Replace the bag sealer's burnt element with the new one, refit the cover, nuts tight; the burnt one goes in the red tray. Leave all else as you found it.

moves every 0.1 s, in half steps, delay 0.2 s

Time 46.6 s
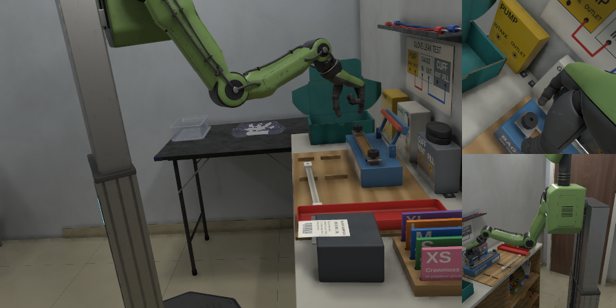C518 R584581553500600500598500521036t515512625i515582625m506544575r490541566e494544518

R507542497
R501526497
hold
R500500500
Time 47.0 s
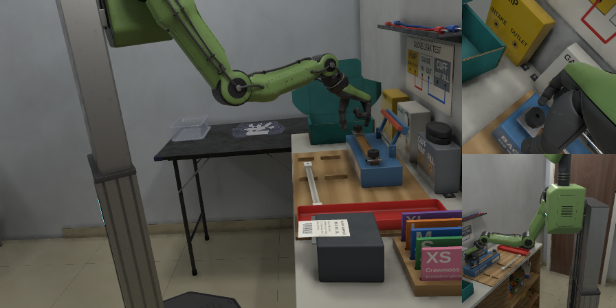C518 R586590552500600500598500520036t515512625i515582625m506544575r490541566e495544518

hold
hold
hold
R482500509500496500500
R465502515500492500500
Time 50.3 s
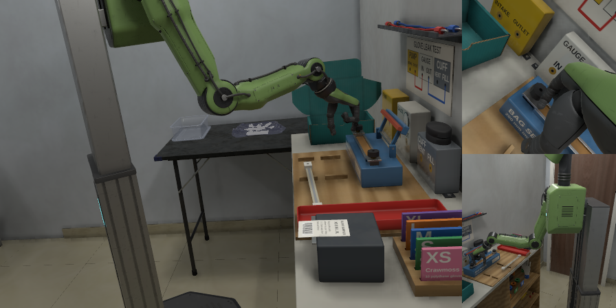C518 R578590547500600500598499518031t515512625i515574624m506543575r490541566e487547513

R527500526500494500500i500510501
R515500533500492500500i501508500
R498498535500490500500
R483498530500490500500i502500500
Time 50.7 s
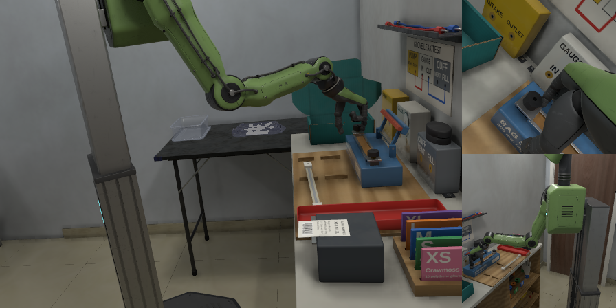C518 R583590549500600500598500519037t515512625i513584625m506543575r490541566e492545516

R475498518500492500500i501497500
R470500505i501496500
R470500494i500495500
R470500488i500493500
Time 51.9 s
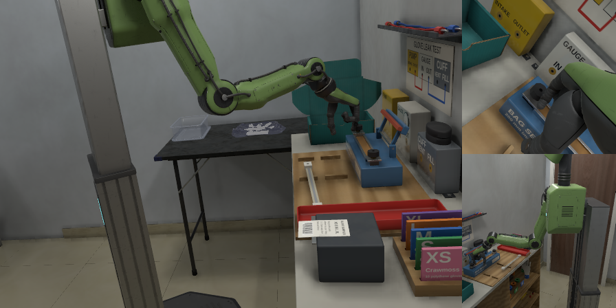C518 R578590547500600500598500518032t515512625i515574625m506543575r490541566e488547513

R524500525500496500500i500510501
R515500533500492500500i501509500
R505498526
R499498515i502500500
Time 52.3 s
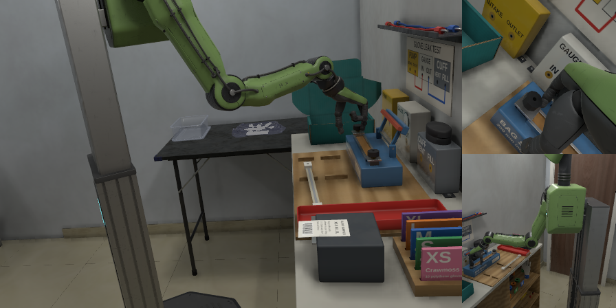C518 R583590549500600500598500518036t515512625i513583626m506543575r490541566e492545516

R499498503i501497500
hold
Ri500496500
R500500500i500496500
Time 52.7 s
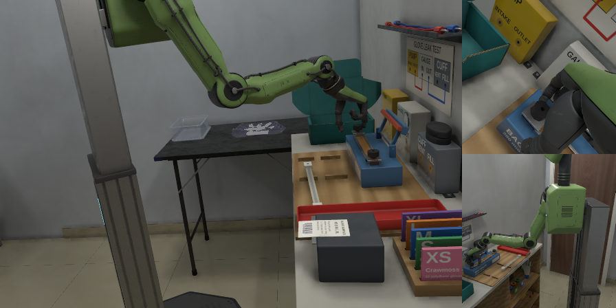C518 R584590552500600500598500521037t515512625i515585625m506544575r490541566e492545517

R494500507500498500500i500496500
R488500513500494500500i500496500
R478502517500492500500
R471502513i501494500
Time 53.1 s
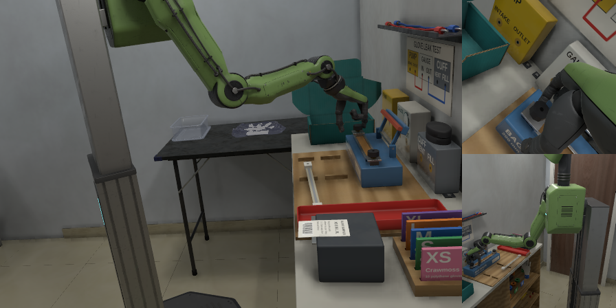C518 R583590553500600500598500521037t515512625i515584625m506544575r490541566e492545518

R465500504
R463500493i501492500
R469500480i500491500
R481502471500506500500i499493500
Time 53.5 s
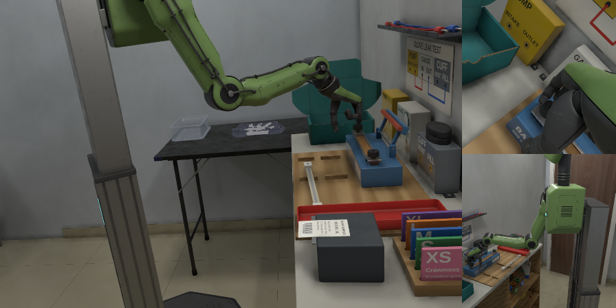C518 R578590555500600500597500525037t515512625i516585625m506544575r490541566e487547518

R496502467500510500500
R510500471501510502500i499503500
R520500480498508501500i499506500
R528500489500506500500
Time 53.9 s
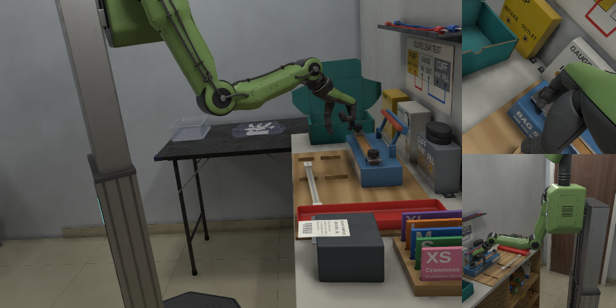C518 R576590549500600500598500520033t515512625i515576625m506544575r490541566e485548513

R533500498500504500500i500508500
R536500510i500510500
R532500522500496500500i500511500
R520500531500492500500i501509500
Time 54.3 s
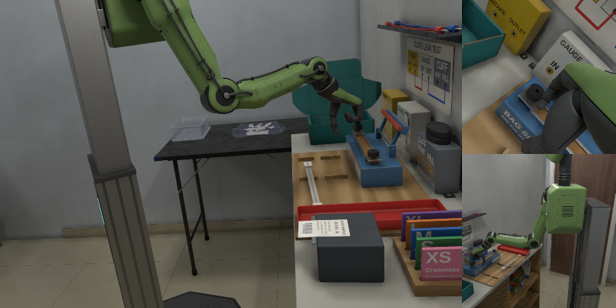C518 R580590547500600500599500517033t515512625i515576625m506544575r490541566e490546514

R504498535500490500500i501505500
R490498529500492500500i501499500
R480498520500492500500i500496500
R473500512500494500500i500495500
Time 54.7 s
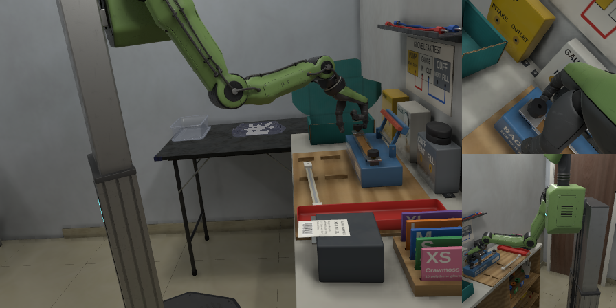C518 R583590553500600500598500521038t515512625i515587625m506544575r490541566e492545518

R469502503500496500500
R466502494i500493501
R470500481500502500500i500492501
R479500472500506500500i499491500
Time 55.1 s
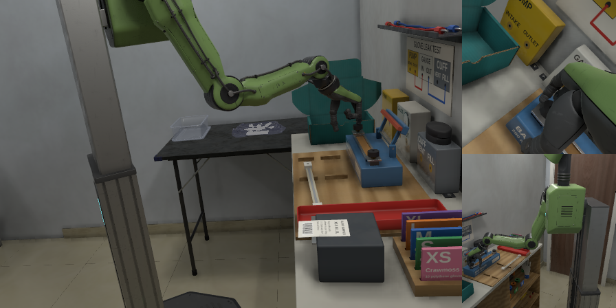C518 R579589555500600500597500525039t515512625i516587625m506544575r490541566e487547518

R494500466500510500500i499493499
R511502466501510502500i498497499
R521502475501510502500i499501500
R529500487500508500500i499505501
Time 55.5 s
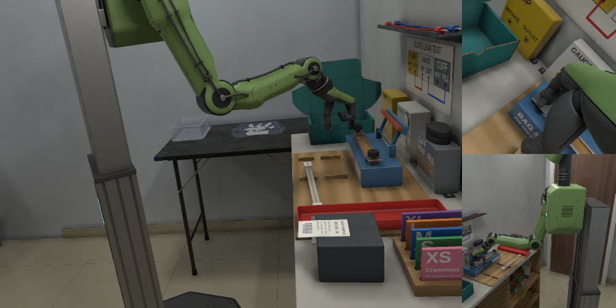C518 R575589550501600500598499521033t515512625i515577625m506544575r490541566e485548513

R533500498i500506501
R533500509500500500500i500509500
R529500521500496500500i500510500
R520500531500492500500i501509500
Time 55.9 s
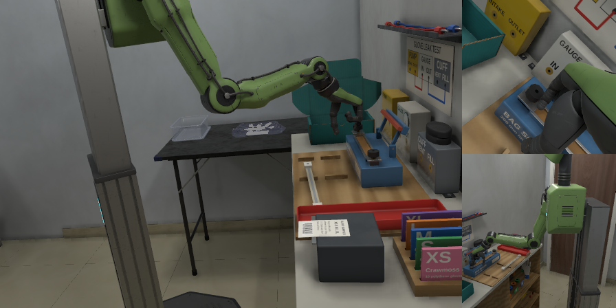C518 R580590547500600500599500516032t515512625i515576626m506543575r490541566e490546514

R505498537500490500500i501505500
R489498534500490500500
R479498523500492500500i501498500
R472500511500494500500i501496500
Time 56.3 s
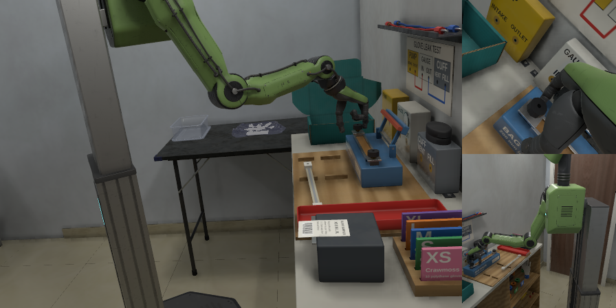C518 R583590553500600500598500521038t515512625i515587625m506544575r490541566e492545518

R470500500i500495500
R467502491i499494500
R472500483500504500500i499493500
R481500471500506500500
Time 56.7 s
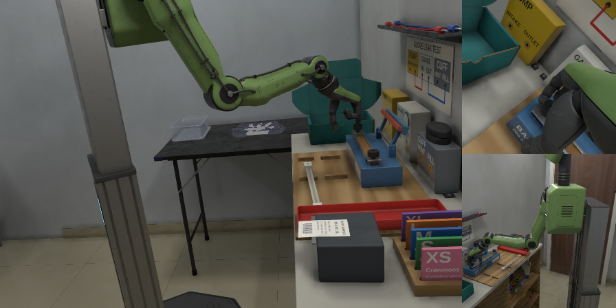C518 R578589555500600500597500525038t515512625i516586625m506544575r490541566e487547518

R496500467500508500500i498495500
R511500466500510500500
R522500474500510500500
R529500487500508500500i499503500
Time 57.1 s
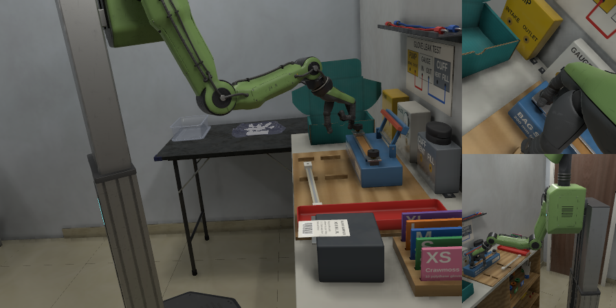C518 R575589549500600500598500520033t515512625i515577625m506544575r490541566e485548513

R534500500i499504500
R533500509i500507500
R529500521500496500500i500509500
R520498531500494500500i501509500
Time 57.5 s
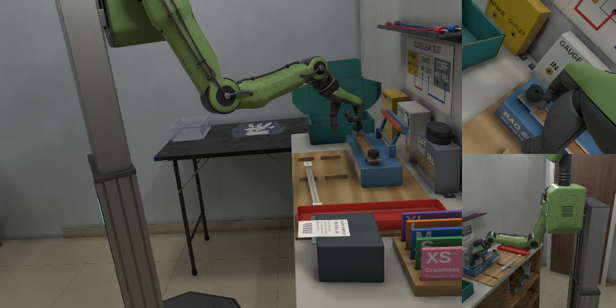C518 R580589547500600500599500517032t515512625i514575625m506543575r490541566e490546514

R509498531500492500500
R501498519i502502500
Ri501499500
Ri501497500
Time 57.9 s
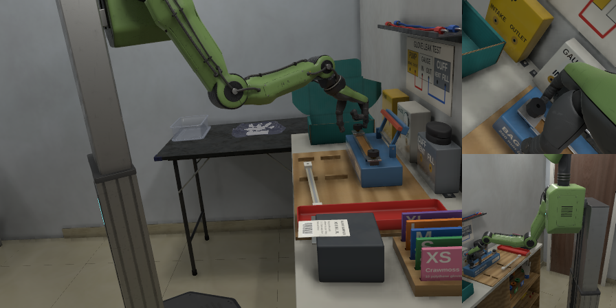C518 R584589552500600500598500520037t515512625i515585625m506544575r490541566e492545517

Ri500496500
R496500506i500495500
R489500515500496500500
R479500518500494500500
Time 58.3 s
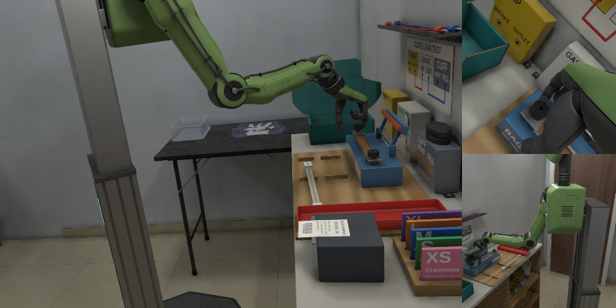C518 R584589552500600500598500521037t515512625i515584625m506544575r490541566e492545518

R469500514500494500500i501494501
R465500503
R464502490i500492500
R471502479499502503500i500491500
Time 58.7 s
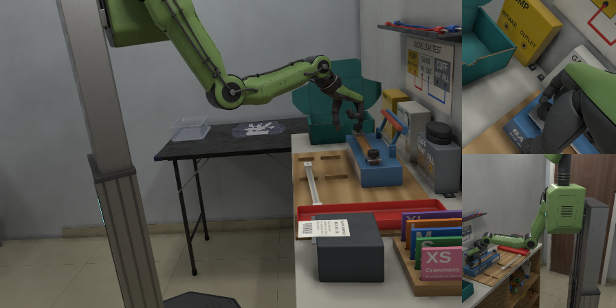C518 R580589555500600501597499524038t515512625i515586626m506544575r490541566e488547518

R481502471499506503500i499493499
R496500467500508500500
R508500471500510500500i499502500
R519500478500510500500i500505500
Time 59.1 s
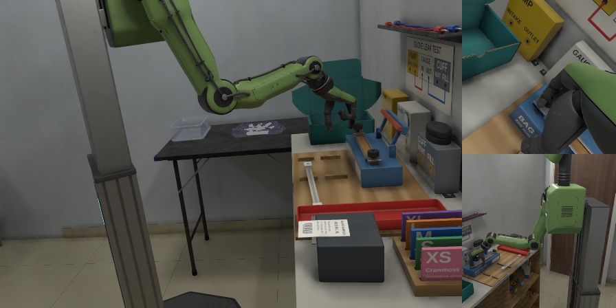C518 R575589551500600500597500522033t515512625i515577625m506544575r490541566e485548514

R527500488500508500500i500506500
R533500498i500507500
R536500510500500500500i499509501
R531500520500496500500i500511501
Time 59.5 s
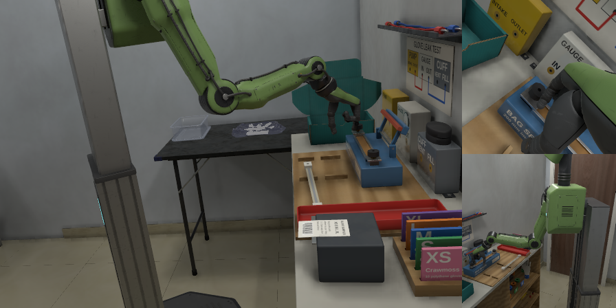C518 R578589547500600500599500516032t515512625i515575625m506544575r490541566e488547513

R520500531500494500500i500509500
R504500535500492500500
R490500531500490500500i501499500
R479498523500490500500i501496500
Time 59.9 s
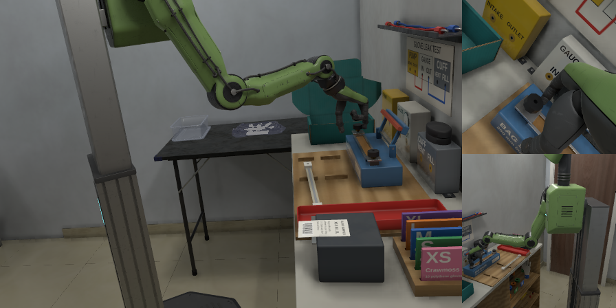C518 R584589551500600500598500519038t515512625i515586626m506544575r490541566e492545517

R473498512
R468500501500496500500i500495500
R467502491i500494500
R471502481500502500500i499493500
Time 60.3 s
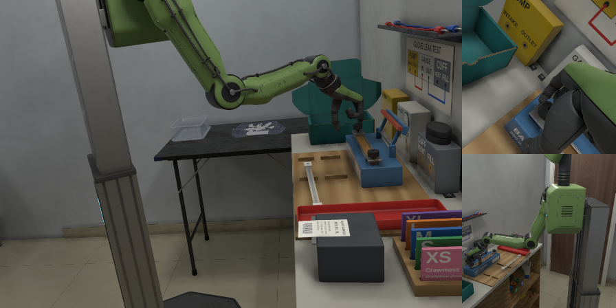C518 R580589555500600500597500524038t515512625i516586625m506544575r490541566e489547518

R482500470500508500500i499492500
R496500467500510500500i498495500
R511500468500510500500
R521502475500510500500i499501500
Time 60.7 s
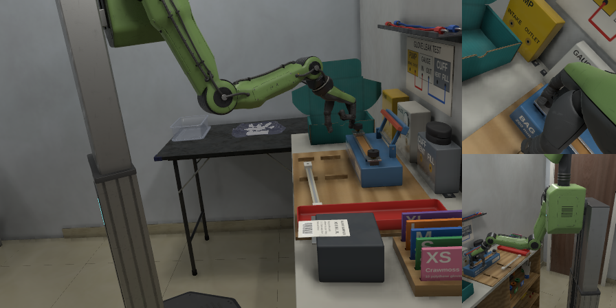C518 R575589551500600500597500522034t515512625i516578626m506544575r490541566e485548514

R529500487500508500500i499503500
R536500493500506500500i499505500
R541500495500506500500i500506500
R542500510500500500500
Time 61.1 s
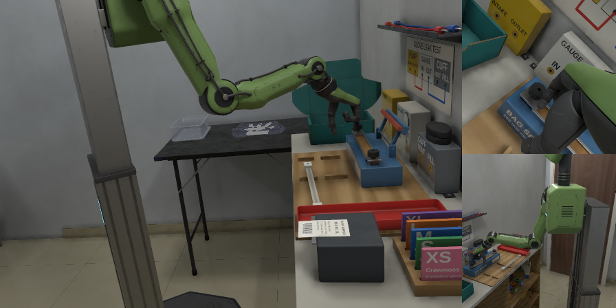C518 R579589547500600500599500516033t515512625i514577625m506544575r490541566e489547513

R541498534500492500500
R529496543500490500500i501500500
R514496525
R503500507500498500500
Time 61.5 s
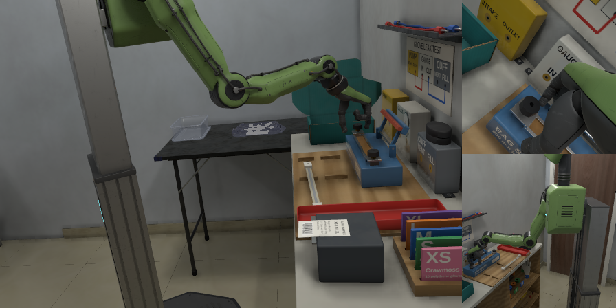C518 R587589551500600500598500518036t515512625i514582625m506544575r490541566e496543518

hold
hold
Rt500505500i500495500
hold
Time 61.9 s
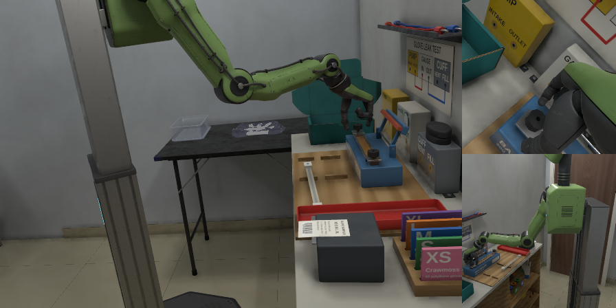C518 R588589553500600500598500520036t515512625i515582625m506544575r490541566e497543519

Ri500495500
Rt500504500i500495500
Rt500504500i500495500
Rt500504500i500495500
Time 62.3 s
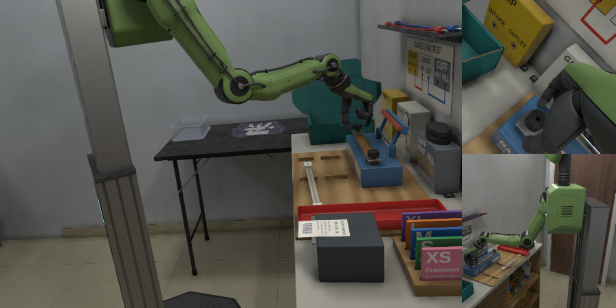C518 R588589553500600500598500520028t515517625i515577625m506544575r490541566e497543519

Rt500504500i500495500
Rt500504500i500495500
Rt500505500i500495500
Rt500505500i500495500
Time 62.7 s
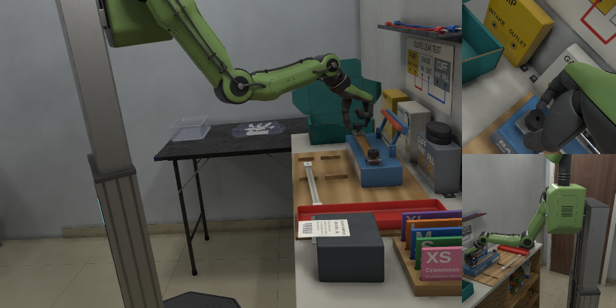C518 R588589553500600500598500520021t516521625i515571626m506543575r490541566e497543519

Rt500505500i500495500
Rt499505500i499499500
Rt500502499i500497499
Rt500507498i501492498m500500498r500500499
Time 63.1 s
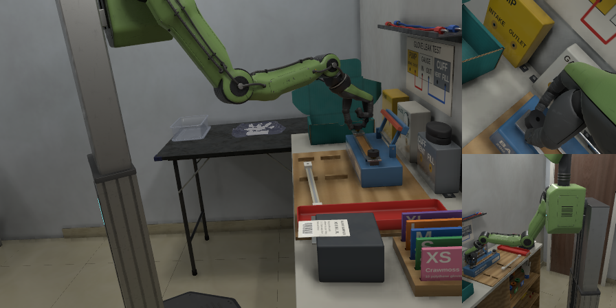C518 R588589553500600500598500520014t515526625i515567626m506543575r490541566e497543519

Rt501512497i502485496m500500497r500500497
Rt501516496i502483495m500500497
R500496500m500500497r500500497
R498494501t502516495m500500497r500500497
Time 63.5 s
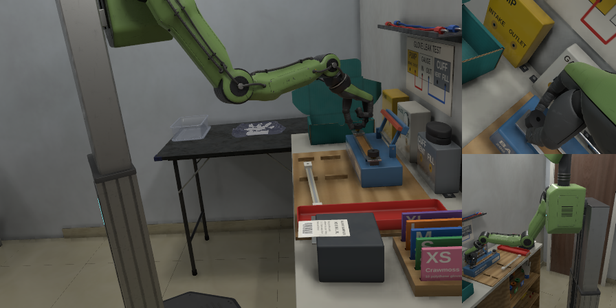C518 R588589553500600500598500520012t515527624i515565625m506544572r490541564e497543519

R498490501m500500497
R497486499m500500497r500501497
R500476500
R498464501t502515496m500500497r500501497
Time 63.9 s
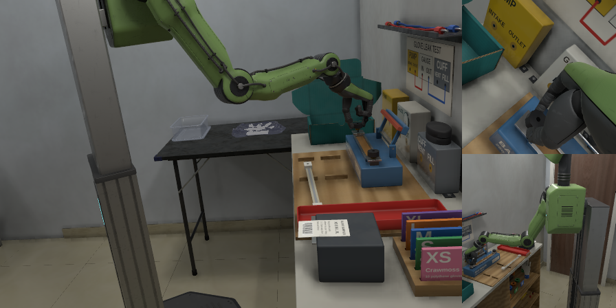C518 R588588553500600500598500520011t515528624i515565625m506544569r490541560e497543519

R482472504499496498500
R459502509500492500500m500500497r500501498
R435536514501490502500
R423552516501488502500m500501498r500501499
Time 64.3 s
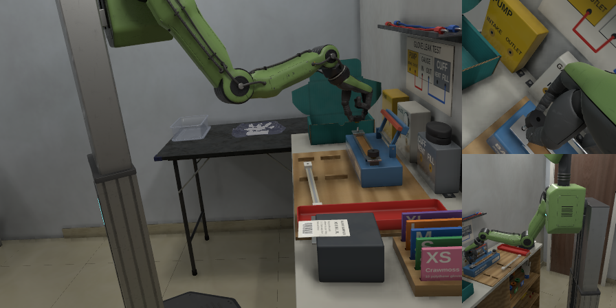C518 R586583553501600500598499521011t515528624i515565625m506544566r490542557e494544518

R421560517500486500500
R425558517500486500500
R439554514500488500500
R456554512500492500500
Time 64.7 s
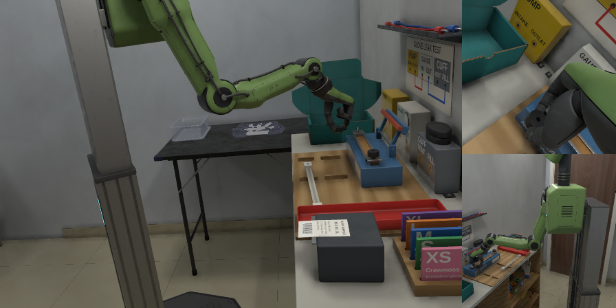C518 R571593556500600500595500530012t515528624i515565625m506545564r490543556e480550518

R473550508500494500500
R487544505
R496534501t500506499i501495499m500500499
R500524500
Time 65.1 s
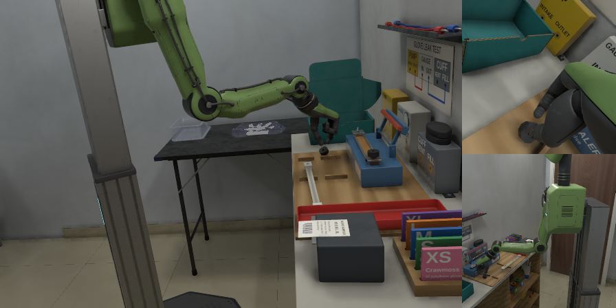C518 R562605558500600500594500535000t517540621i517552622m506545563r490543556e474551518

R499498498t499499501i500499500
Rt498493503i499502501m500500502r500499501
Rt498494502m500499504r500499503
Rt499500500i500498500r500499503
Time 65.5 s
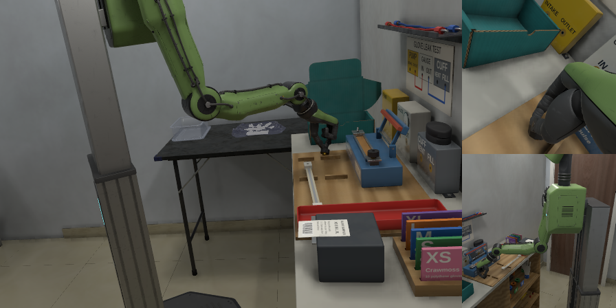C518 R562605559500600500594500535000t517541622i517553623m507545563r490543556e474551518

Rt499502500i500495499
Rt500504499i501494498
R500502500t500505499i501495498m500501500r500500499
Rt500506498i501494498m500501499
